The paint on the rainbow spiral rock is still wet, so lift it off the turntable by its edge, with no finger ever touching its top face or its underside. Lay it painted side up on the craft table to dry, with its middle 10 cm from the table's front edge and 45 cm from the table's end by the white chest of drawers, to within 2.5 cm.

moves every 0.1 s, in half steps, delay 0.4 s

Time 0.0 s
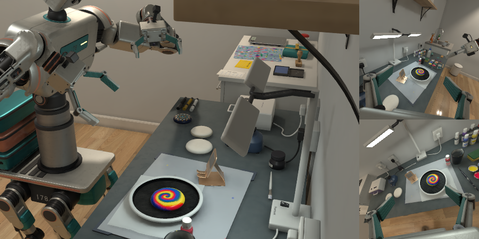C527 R449628522573568501474529408144e343630483 L483614606520529407402504480144e488641735

hold
R503508496502500499500 L501500502
R507520492505498497500 L501500506
R515538486510496497500 L503498516
R522554480512494496500 L505498524
R533568477513494498500 L509498536
R543578474512496501496 L510498544
R554584474509498505500 L511496550
R558584474505498506492 L515496557
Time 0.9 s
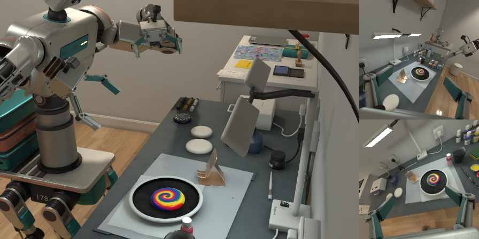C527 R451632521574567504475533409144e344636483 L484614607520529407402503480144e488641736

R564582475503500510500 L515496562
R568580475500502513496e536468482 L517496565
R569576477497504517500e558476482 L515496566
R567572478495504518500e575498490 L516496564
R568570480494504519496e590520498 L515496562
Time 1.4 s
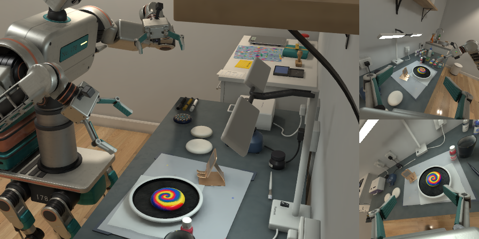C527 R461648516572568511477539411136e344647486 L486613617520529407402504480144e484640747

R569570482491506522500 L515496562
R572572483486508527500 L515496562
R568572484484508530500 L516496559
R560568486481508534500 L513496554
R546560489478510537500 L511498546
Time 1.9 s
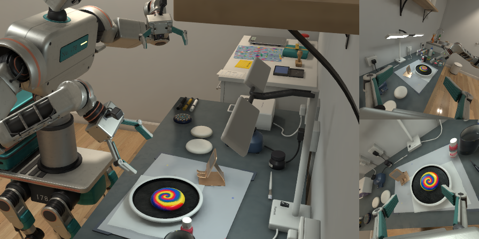C527 R476665511562578508470533410128e360646484 L489612632520529407402504480144e474638764

R533548490477512538500e607462514 L510498538
R521532492479510535500e589448508 L507498528
R510520493482508527500e563448505 L504498518
hold
L502500504
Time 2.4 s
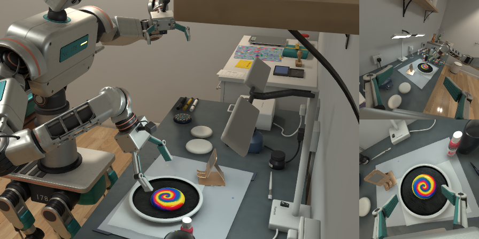C527 R487678509544590496460515409128e380648487 L492612642520529407402504480144e466636774

hold
hold
hold
R504516496e499498498
R508530494e502496499
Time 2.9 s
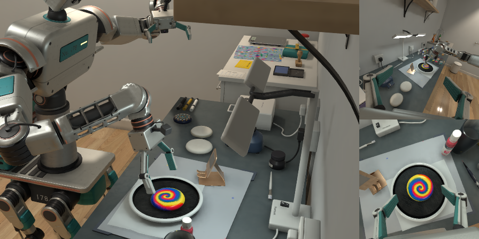C527 R489682508530594485455500410128e393640488 L492612645520529407402504480144e463635777

R515550490
R519560488
R518562491500500500500
R515554490
R513536494
R507524496e503502501
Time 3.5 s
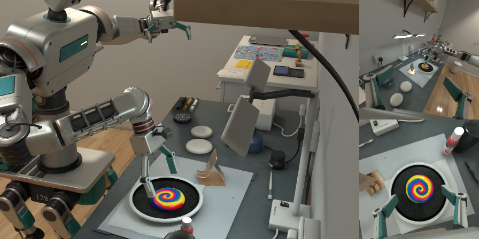C527 R490686507530594485455500411128e393640488 L493612645520529407402504480144e463635777

hold
hold
hold
R500500500500500500462
hold
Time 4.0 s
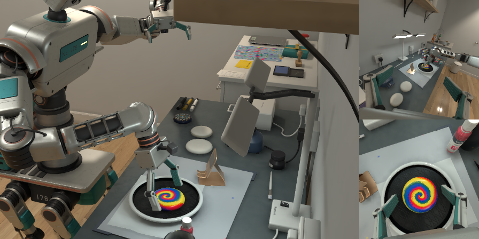C527 R493696505530594485455500411128e394644489 L492612645520529407402504480144e463635777

hold
hold
hold
hold
hold
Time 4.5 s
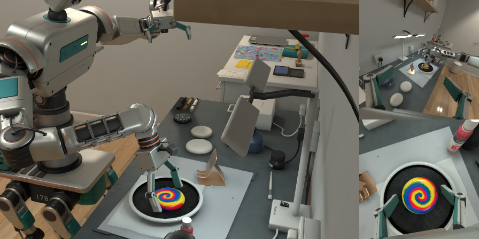C527 R494696505530594485455500411105e394643489 L492612645520529407402504480144e463635777

hold
R499488503
R497474504
R495456513500494500500
R492442529500488500500
R486442558500482500500
R481450583500480500500
R480462608500480500500
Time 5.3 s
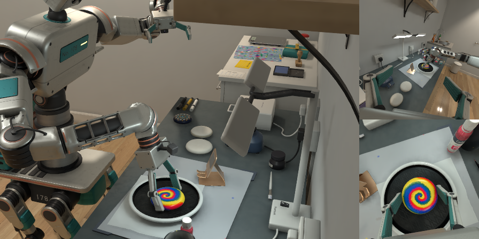C527 R493695505530594485455500411103e394643489 L493612645520529407402504480144e463635777

R480472622501480502500
R484480630501480502500
R488486633501478502500e548488521
R490492634502478499500e555488526
R495494634502478499500e562488530
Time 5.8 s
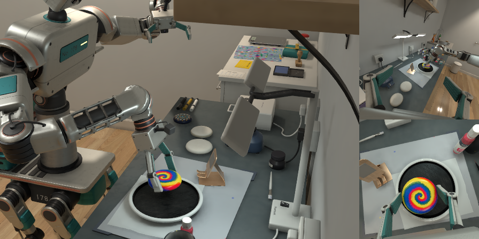C527 R491685517532594488465500406103e395638488 L492612645520529407402504480144e463635777

R497498635503480501500e569484535
R500500636501480502500e575484543
R504500634500480500500e578478549
R505502636500480500500e578480555
R508506634502478499500e577488562
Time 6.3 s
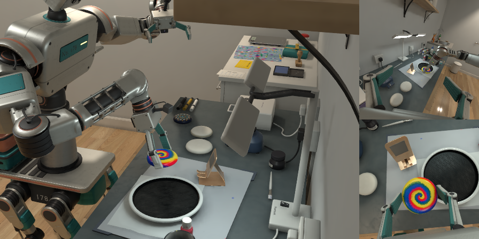C527 R488682545533594493480500402103e406637493 L492612645520529407402504480144e463635777

R513510634503478501500e578486568
R516514632502480499500e576486574
R520518631502480499500
R522528621502480499500
R523538609502480499500e552504575
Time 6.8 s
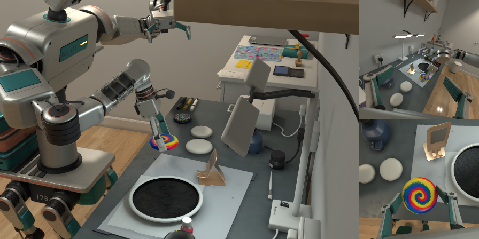C527 R489683573533594497494499400103e422633504 L493612645520529407402504480144e463635777

R521550583502480499500e536510556
R518556558502480499500
R511554532502486499500
R505546515
R502528504
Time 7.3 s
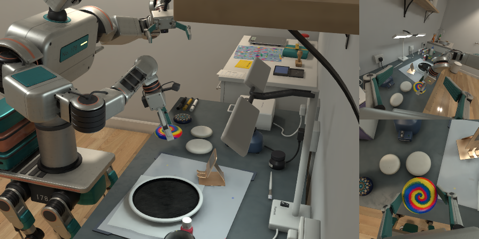C527 R492688599533595503509500400103e437632520 L493612645520529407402504480144e463635777

hold
hold
hold
R500500500
hold
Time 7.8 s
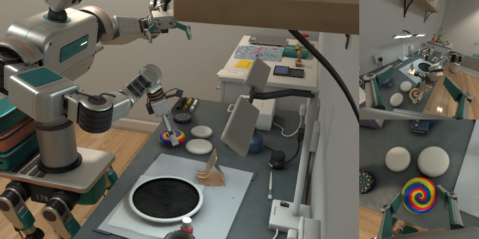C527 R495698607533594506517501402103e439636525 L493612645520529407402504480144e463635777

R500502500
R500508500
R500514500
R500516500
R500512500
R500508500
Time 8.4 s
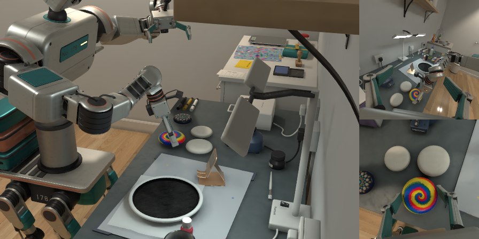C527 R495699607533594506517501402103e439637525 L493612645520529407402504480144e463635777

R498504501
hold
hold
R500504500500500500523
hold
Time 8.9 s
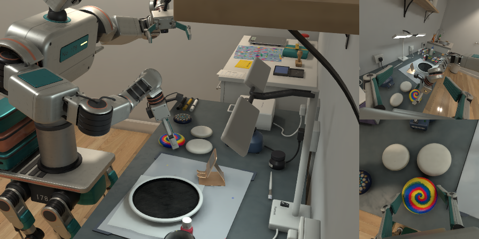C527 R495701607533594506517500402103e439639525 L492612645520529407402504480144e463635777

hold
hold
R500500500
hold
R496492500
R490476498
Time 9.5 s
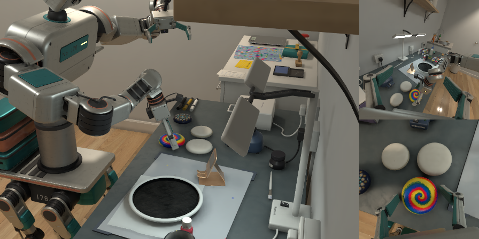C527 R495702607533594506517500402126e439639526 L493612645520529407402503480144e463635777

R480454496
R471434494501500502500
R461420493500500504500
R453410490
R446408491498498505500
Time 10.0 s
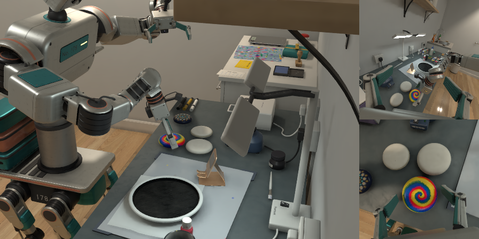C527 R494700606533594506517500402126e439638525 L493612645520529407402504480144e463635777

R446414491
R454426492498500505500
R463444494
R475462494
hold
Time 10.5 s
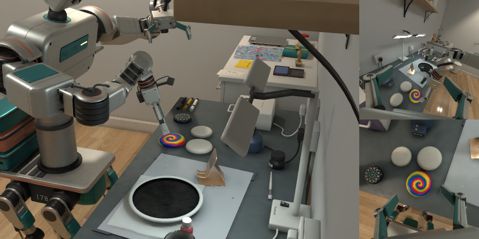C527 R485683605531595506518500402126e438628521 L492612645520529407402504480144e463635777

R493492499
hold
hold
hold
hold
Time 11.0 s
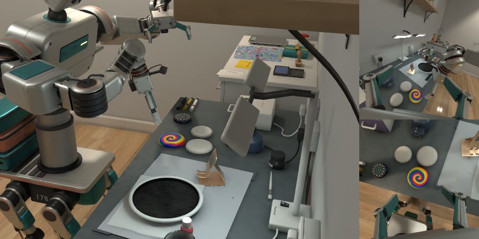C527 R479673604530595506518500402126e437620519 L492612645520529407402504480144e463635777

hold
hold
hold
hold
hold
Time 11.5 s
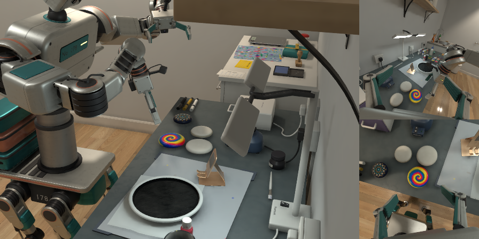C527 R479673604529595505518500402126e437620519 L492612645520529407402504480144e463635777

hold
hold
hold
